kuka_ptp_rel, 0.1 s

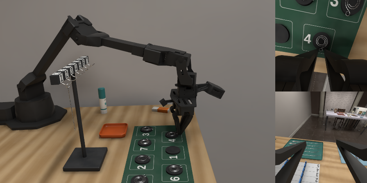R joints -43 -75 141 46 61 127, 250 -473 1112, 93 -1 -36, 4 -99 14, 66. L joints 20 47 57 1 80 24, 565 281 818, -6 0 -100, -6 100 1, 14. Camera 489 -405 1157, -5 95 -30, 100 4 -7

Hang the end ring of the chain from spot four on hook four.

L: PTP_REL {A1 0.03, A2 0.01, A3 -0.03, A4 0.10, A5 0.01, A6 -0.01}
L: GRIP(6.5)
